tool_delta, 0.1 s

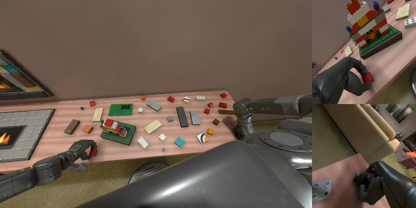R 510 663 243, -1 100 1, 49 1 -87, 15, tips 17 25 106, 17 68 108, 6 44 72, -10 40 64, -21 39 58. L -346 638 144, 0 100 0, -10 0 -100, 26, tips 16 -26 124, 24 -67 125, 6 -66 125, -10 -43 56, -22 -42 51. Base. Head -20 54. Camera 664, 0 81 59, 100 0 0

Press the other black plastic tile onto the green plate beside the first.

R500500492500500500485t500504499i501495498m500500497r500500498l501500497 L500500500500500500485t501479494i499510497m500509497r500500500l500500500 B500500500
